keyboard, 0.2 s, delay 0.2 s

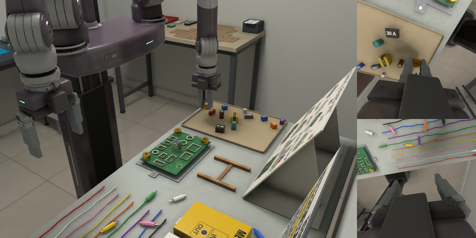R -264 362 560, 0 100 1, -57 1 -82, 94. L 90 535 1039, 1 100 0, -90 1 44, 22. Base. Camera 606, -1 50 87, 100 2 0

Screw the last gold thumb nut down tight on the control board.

R> s1 L> a13 r3 s39 q25 x22
